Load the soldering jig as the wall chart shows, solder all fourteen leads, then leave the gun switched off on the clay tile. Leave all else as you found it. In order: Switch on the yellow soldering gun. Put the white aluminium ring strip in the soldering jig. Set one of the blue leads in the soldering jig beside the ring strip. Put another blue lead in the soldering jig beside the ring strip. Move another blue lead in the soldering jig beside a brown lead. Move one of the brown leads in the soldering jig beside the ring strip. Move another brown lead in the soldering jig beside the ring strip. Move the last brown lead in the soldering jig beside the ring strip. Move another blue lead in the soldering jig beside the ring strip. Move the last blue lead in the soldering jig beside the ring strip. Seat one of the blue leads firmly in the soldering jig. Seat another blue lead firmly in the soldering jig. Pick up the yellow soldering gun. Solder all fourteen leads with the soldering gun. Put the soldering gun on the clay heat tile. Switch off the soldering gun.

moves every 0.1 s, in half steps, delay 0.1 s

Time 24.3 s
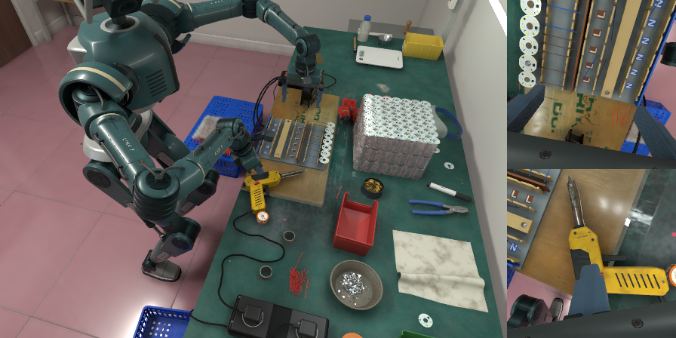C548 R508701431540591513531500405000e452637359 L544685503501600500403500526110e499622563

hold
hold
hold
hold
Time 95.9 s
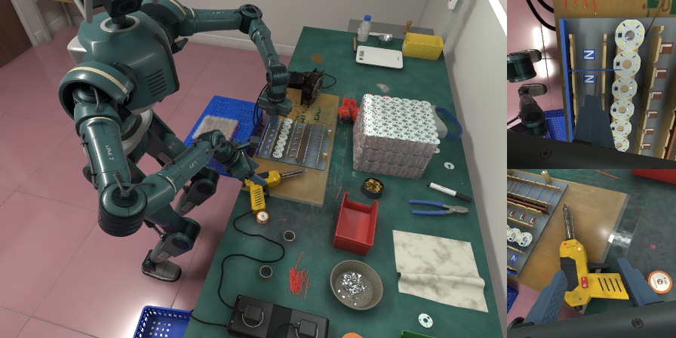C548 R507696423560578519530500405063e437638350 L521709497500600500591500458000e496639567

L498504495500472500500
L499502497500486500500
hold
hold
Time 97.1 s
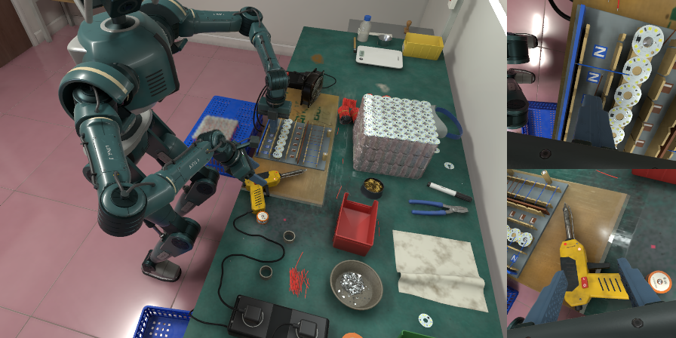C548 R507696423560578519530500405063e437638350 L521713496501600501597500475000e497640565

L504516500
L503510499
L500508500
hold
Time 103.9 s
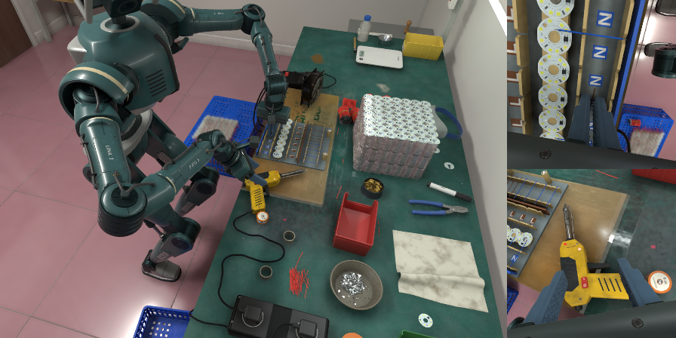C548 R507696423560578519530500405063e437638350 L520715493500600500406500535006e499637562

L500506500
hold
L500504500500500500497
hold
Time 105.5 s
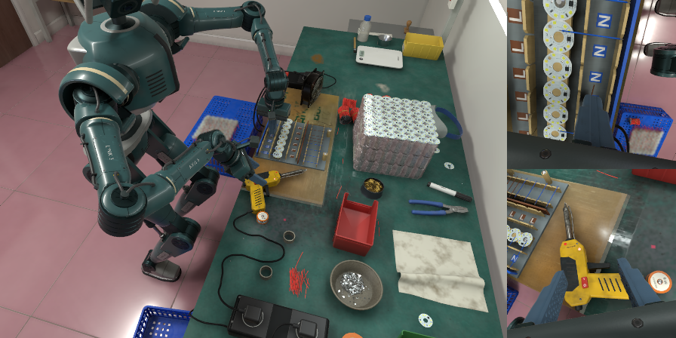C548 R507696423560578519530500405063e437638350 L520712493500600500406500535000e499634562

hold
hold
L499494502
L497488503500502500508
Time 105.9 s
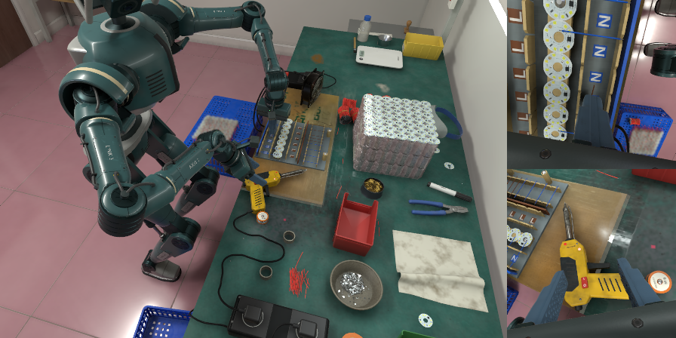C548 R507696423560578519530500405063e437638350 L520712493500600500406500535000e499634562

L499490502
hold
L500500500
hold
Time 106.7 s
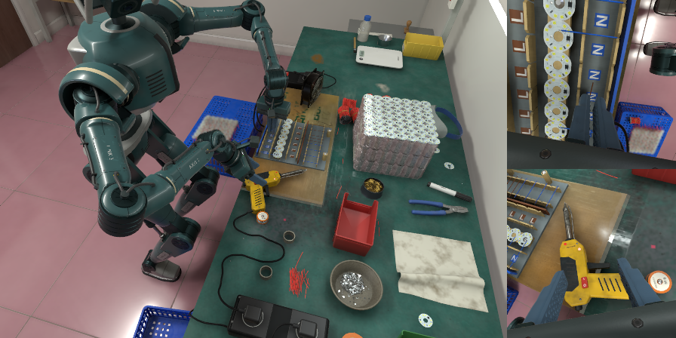C548 R507696423560578519530500405063e437638350 L519710494501600500406500535006e499633562

L500514500
L502528501
L502530501
L503522499
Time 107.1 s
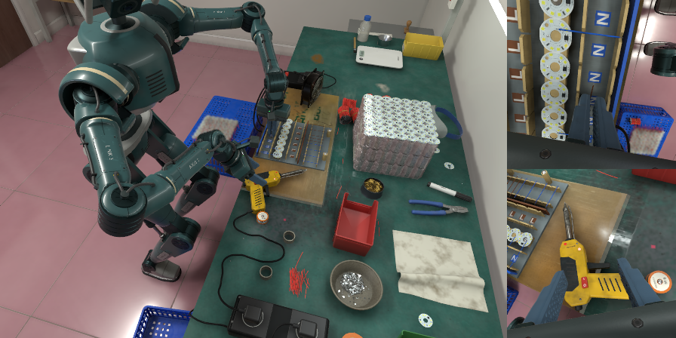C548 R507696423560578519530500405063e437638350 L520714494500600500406500535006e499635562

L501516498
L501510498
hold
L500504500500498500497
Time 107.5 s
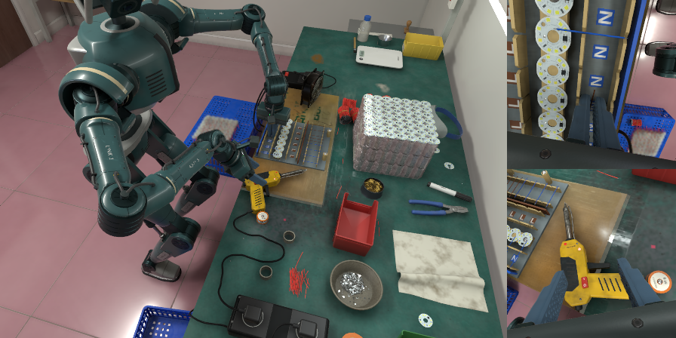C548 R507696423560578519530500405063e437638350 L520716494501600500406500535006e499637561

hold
hold
hold
hold
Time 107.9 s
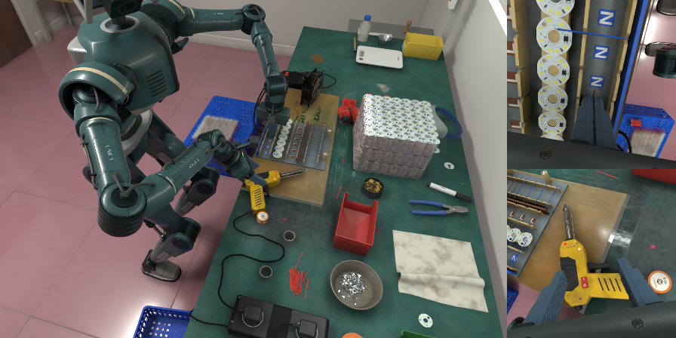C548 R507696423560578519530500405063e437638350 L520716494501600500406500535000e499637561

L500500500
L500496500
L500486500
L500478500
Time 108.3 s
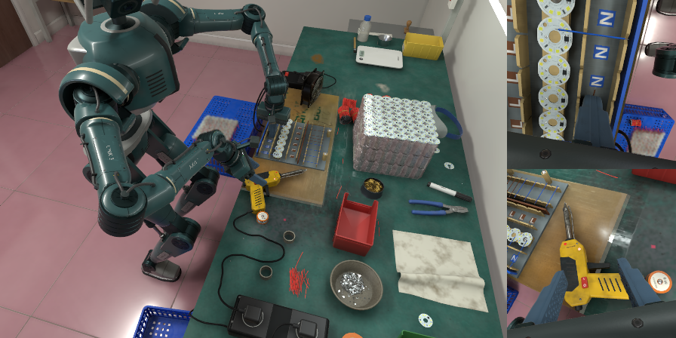C548 R507696423560578519530500405063e437638350 L520716494500600500406500535000e499637561

L500474500
L500484500
hold
hold
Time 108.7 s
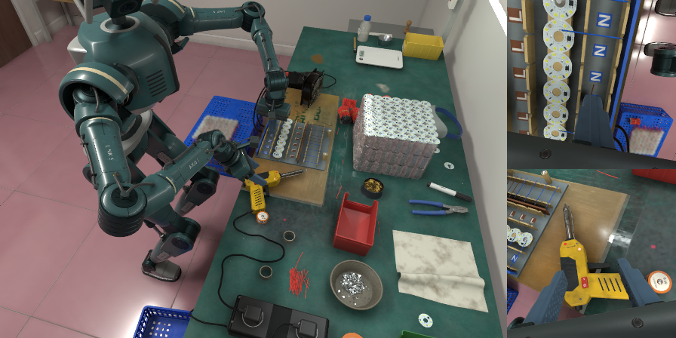C548 R507696423560578519530500405063e437638350 L520712494501600500406500535000e499635562

L500500500
hold
hold
L498496499
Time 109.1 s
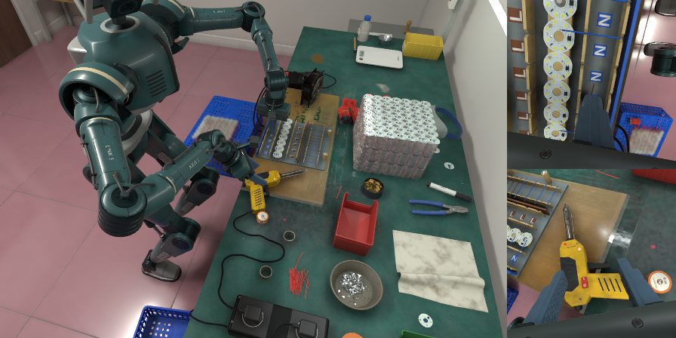C548 R507696423560578519530500405063e437638350 L520712494500600500406500535000e499635562

L497490501500500500508
L499490502
L499494502
L500498500
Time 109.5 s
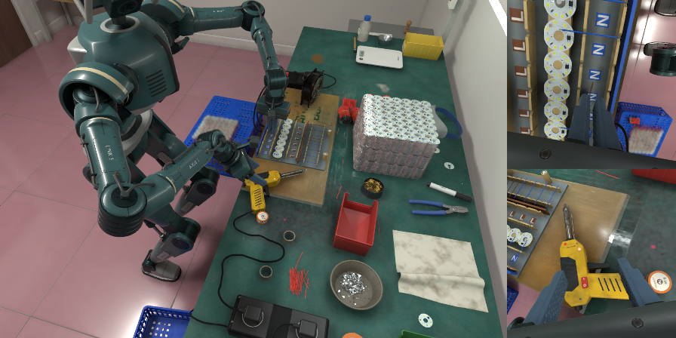C548 R507696423560578519530500405063e437638350 L519710494501600500406500535006e499634563

hold
hold
hold
hold
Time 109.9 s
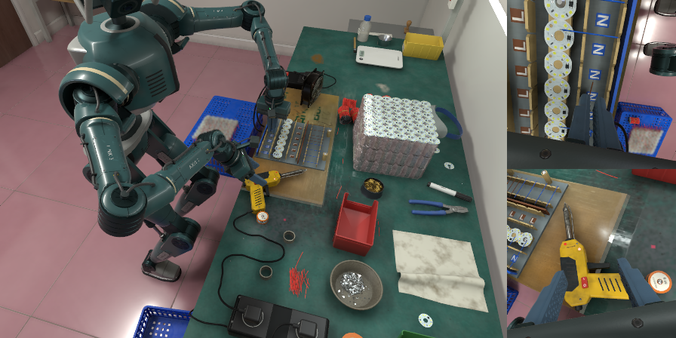C548 R507696423560578519530500405063e437638350 L519710494501600500406500535006e499634563

hold
L500516500
L500528500
L502530501
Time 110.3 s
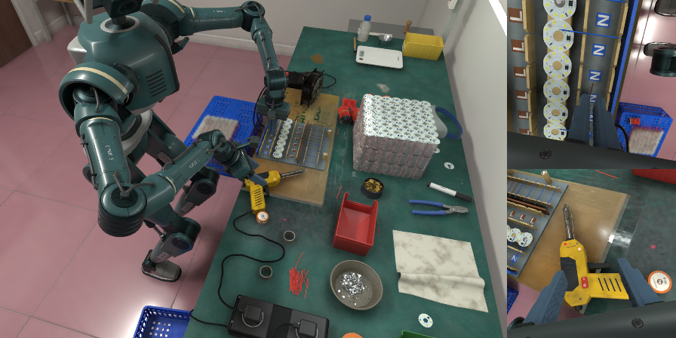C548 R507696423560578519530500405063e437638350 L519712494500600500406500535006e499634562

L503522499
L503516499
L501510498
L500506500
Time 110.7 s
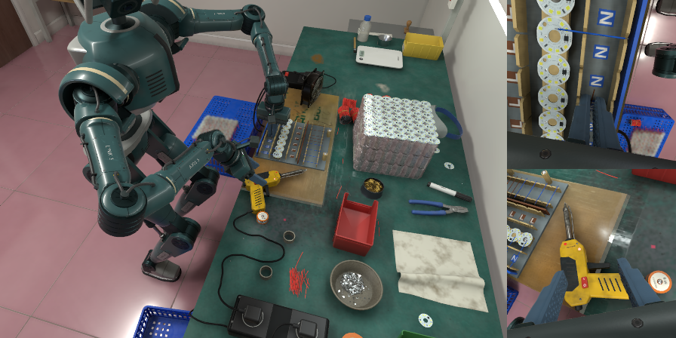C548 R507696423560578519530500405063e437638350 L520716494500600500406500535006e499637561

hold
L500504500500500500497
hold
hold
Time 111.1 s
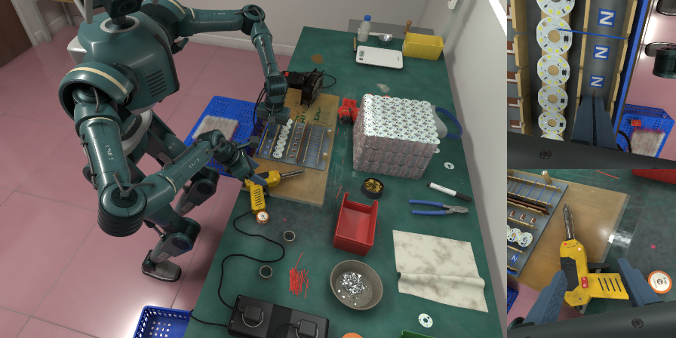C548 R507696423560578519530500405063e437638350 L520716494501600500406500535001e499637561

hold
hold
L499500502
L499496502
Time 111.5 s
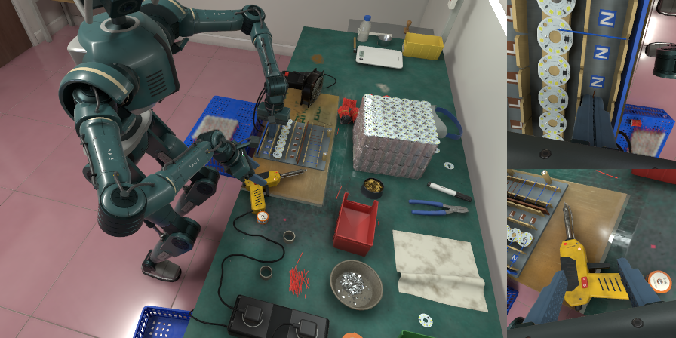C548 R507696423560578519530500405063e437638350 L520716494501600500406501535000e499637561

L500488500
L500482500
L500478500
L500488500
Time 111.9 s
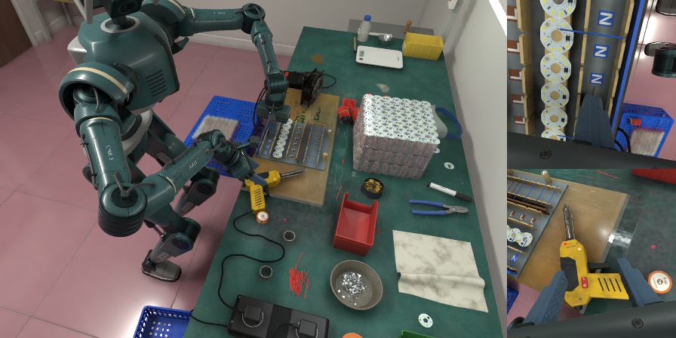C548 R507696423560578519530500405063e437638350 L520713494501600500406500535000e499636562

hold
hold
L500500500
L500498500
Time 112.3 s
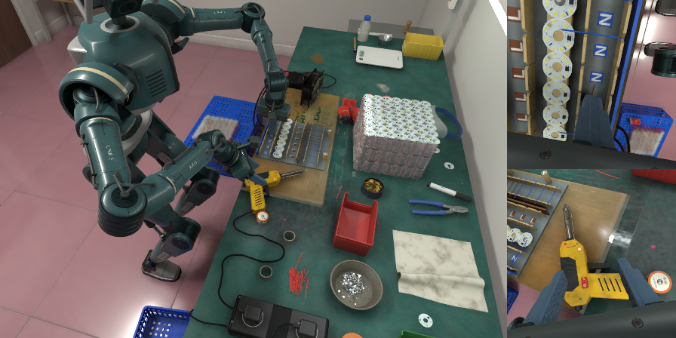C548 R507696423560578519530500405063e437638350 L520712494501600500406500535000e499636562

L500490500
L500484500
L500488500
L497494501500500500508
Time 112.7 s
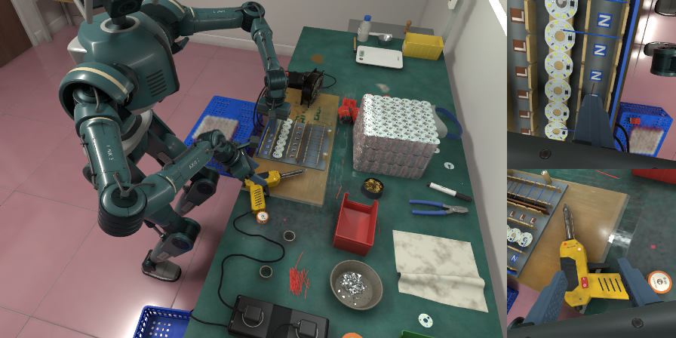C548 R507696423560578519530500405063e437638350 L520711494501600500406500535000e499635562

hold
hold
hold
hold
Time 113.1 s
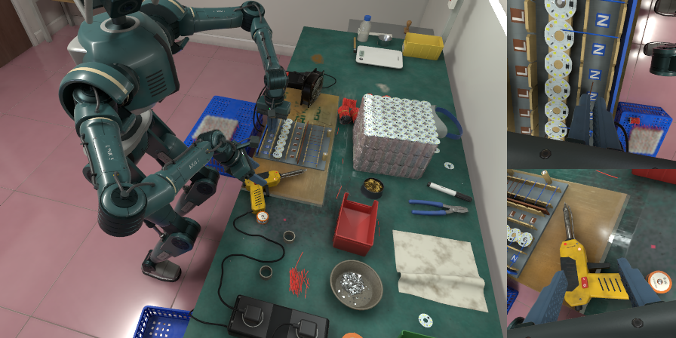C548 R507696423560578519530500405063e437638350 L519710494501600500406500535006e499634563

hold
hold
hold
L500516500
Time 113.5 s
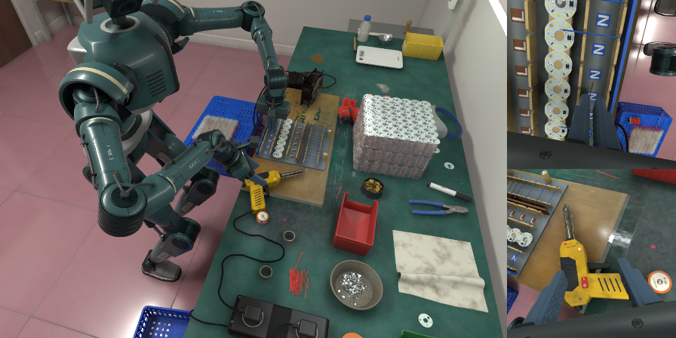C548 R507696423560578519530500405063e437638350 L519710494501600500406500535006e499634563

L500528500
L500530500
L503522499
L503516499
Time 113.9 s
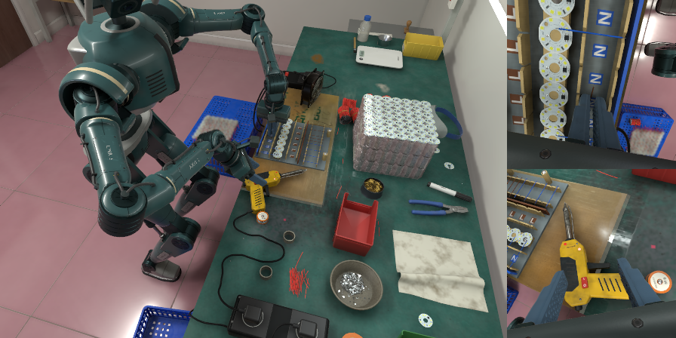C548 R507696423560578519530500405063e437638350 L520714494501600500406500535006e499637562

L503510499
L500506500
L500504500500500500497
hold
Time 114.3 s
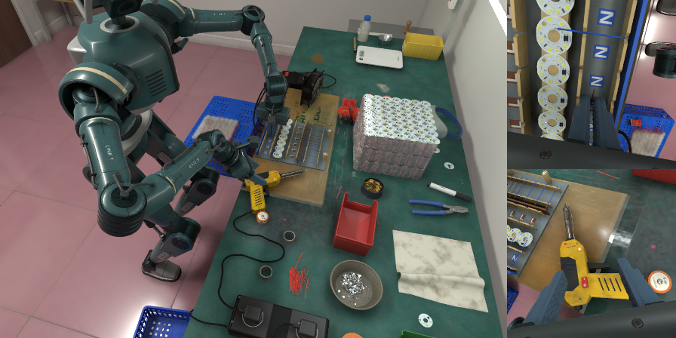C548 R507696423560578519530500405063e437638350 L520716494501600500406500535006e499638562

hold
hold
hold
L500500500
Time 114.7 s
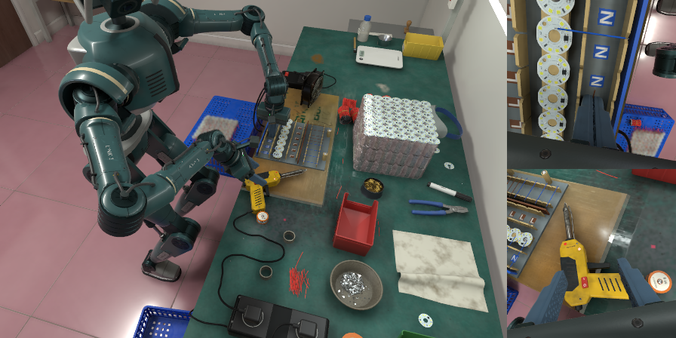C548 R507696423560578519530500405063e437638350 L520716494501600501406500535000e499638561

L500496500
L500488500
L500478500
L500472500
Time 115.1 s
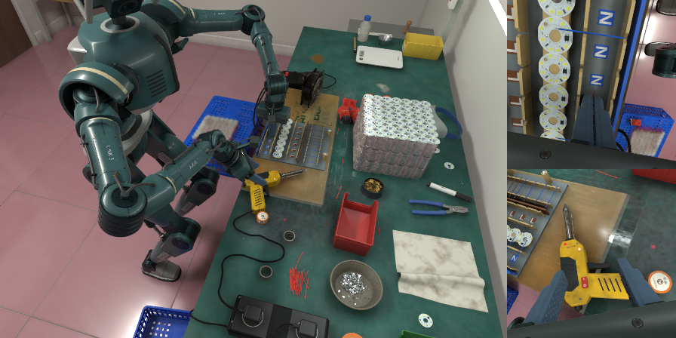C548 R507696423560578519530500405063e437638350 L520715494500600501406500535000e499637562

L500472500
L500482500
hold
hold
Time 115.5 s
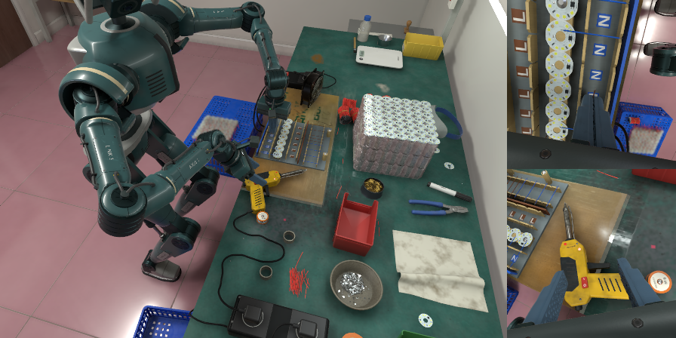C548 R507696423560578519530500405063e437638350 L520710494501600500406500535000e499635563

hold
L504494500500494500500
L508490497500486500500
L516490493498470499500
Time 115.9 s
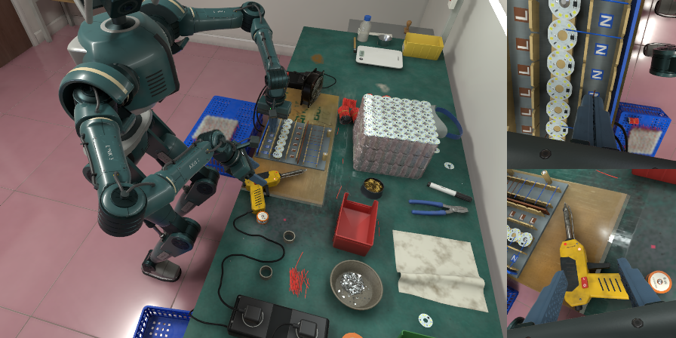C548 R507696423560578519530500405063e437638350 L520709494501600500405500532000e499635563

L520496493498456499500e504498491
L525498491496444499500e504498489
L528498490496438499500e504500489
L530500490496436499500e504502489
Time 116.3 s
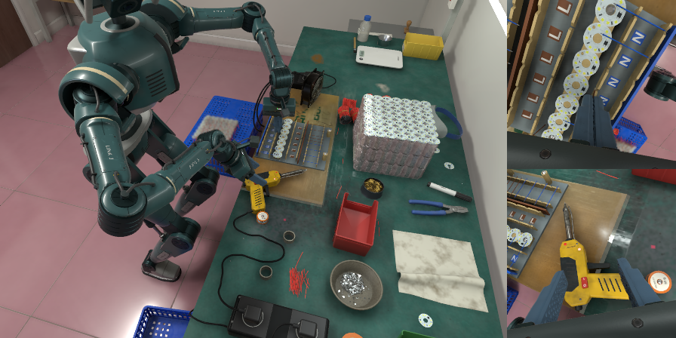C548 R507696423560578519530500405063e437638350 L525708492502600499400501498000e499634561

L530500490499438497500
L530500490499438497500
L530500490496438499500
L530500490496436499500
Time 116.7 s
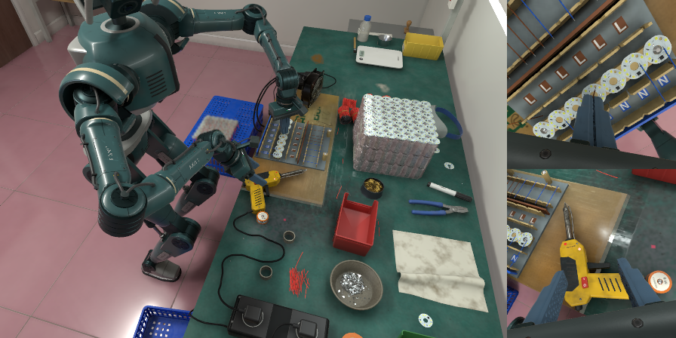C548 R507696423560578519530500405063e437638350 L530708490503600498409502459000e500635558

L530500490496436499500
L530502490497436497500
L529504492497438497500e505502483
L527506492496442499500e506500481
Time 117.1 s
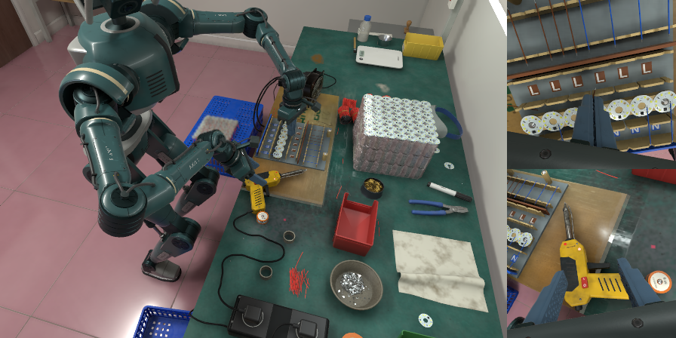C548 R507696423560578519530500405063e437638350 L537708488506600498442502419000e501637555

L525506493496448499500
L519504495498462499500
L512502496498476499500
L505502498500488500500
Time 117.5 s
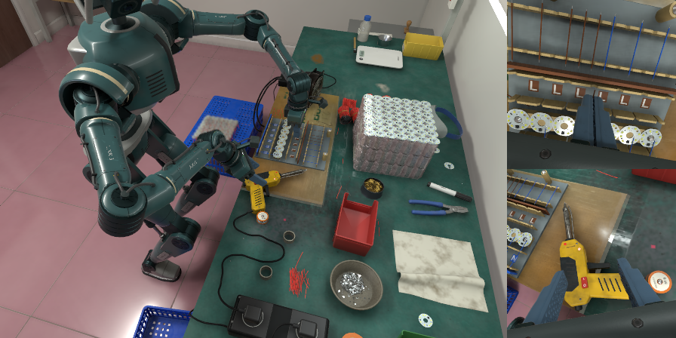C548 R507696423560578519530500405063e437638350 L542709487507600498470501405000e502638552

hold
hold
hold
hold
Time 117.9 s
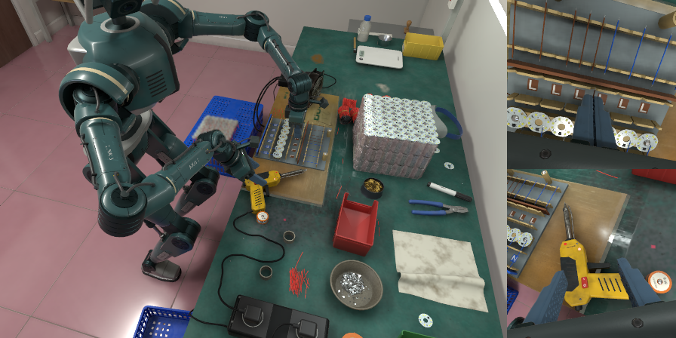C548 R507696423560578519530500405063e437638350 L542710486507600499475501403000e502638551

hold
hold
L500510500
L500520500
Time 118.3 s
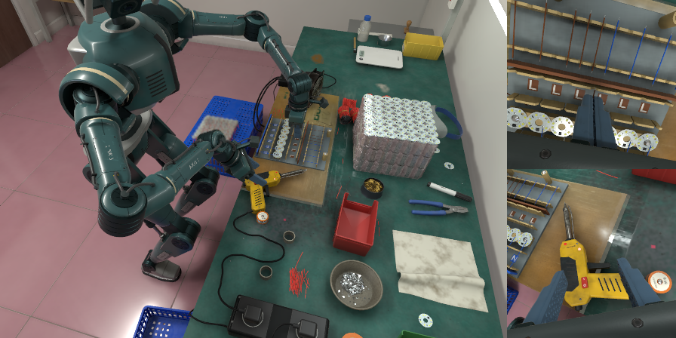C548 R507696423560578519530500405063e437638350 L542710487507600499475501403000e502638551

L502518501
L504508500
L504504500
hold
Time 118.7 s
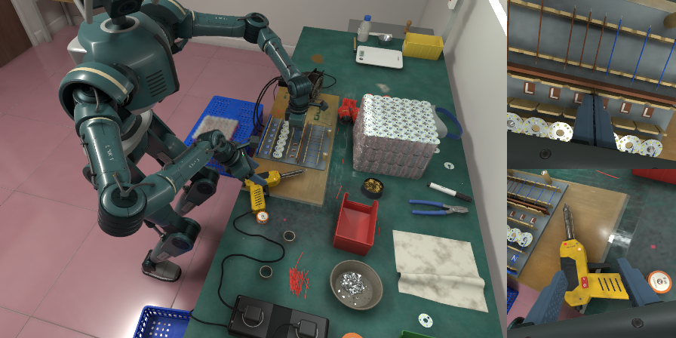C548 R507696423560578519530500405063e437638350 L542712487507600499475501403000e502639550

hold
L503502499500498500508
hold
L500500500
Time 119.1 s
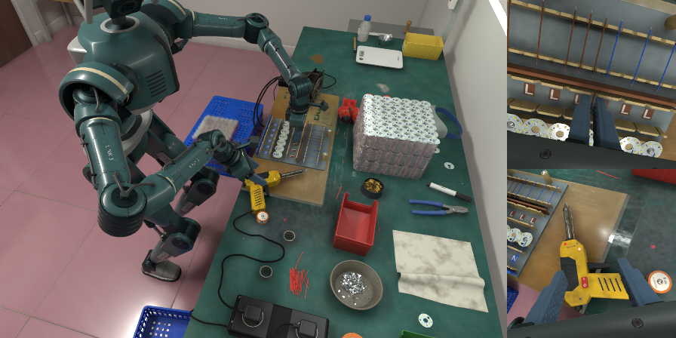C548 R507696423560578519530500405063e437638350 L543713487507600499475501403006e502640550

L500488500
L500476504500496500500
L503476520500478500500
L505482541499458502500
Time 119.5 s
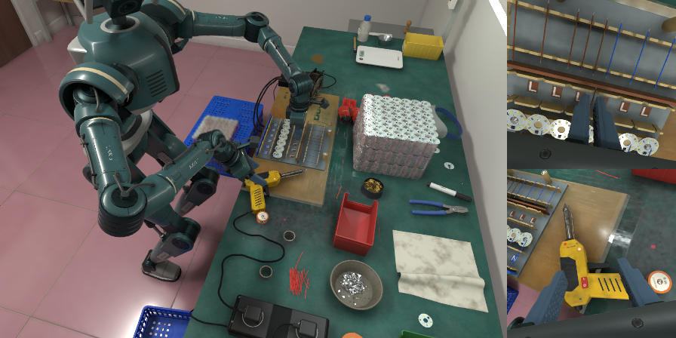C548 R507696423560578519530500405063e437638350 L543710487507600499478500402007e502639550

L507490557499444504500
L508496561499436504500e488492540
L508500561499434504500e486494540
L508500561499436504500e488494536
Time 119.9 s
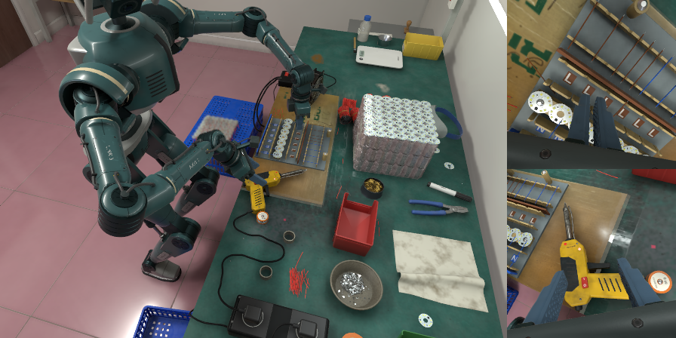C548 R507696423560578519530500405063e437638350 L544708499505600501520500402007e500637558

L507502563499436504500
L508502561499436504500
L507504557499440504500
L507508552499446504500
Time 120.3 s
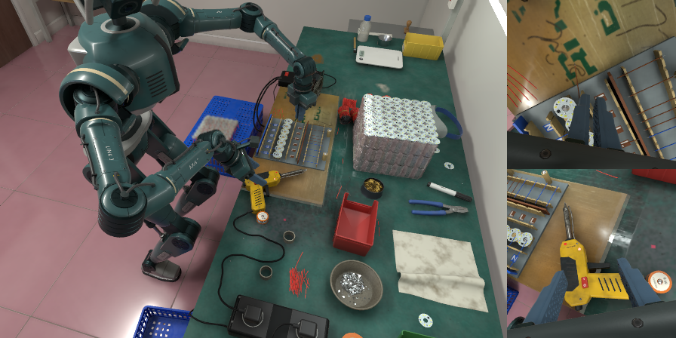C548 R507696423560578519530500405063e437638350 L546708512502600501562499422007e497637566

L504508538499460502500
L501506524499476502500
L500502511500488500500
L501500503500496500500
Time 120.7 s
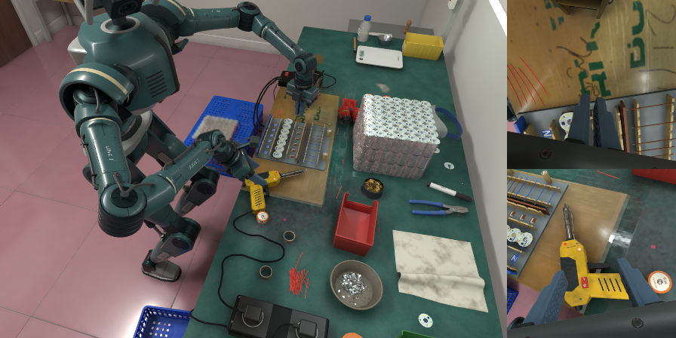C548 R507696423560578519530500405063e437638350 L546710519501600500580500440007e495638570

hold
hold
hold
hold
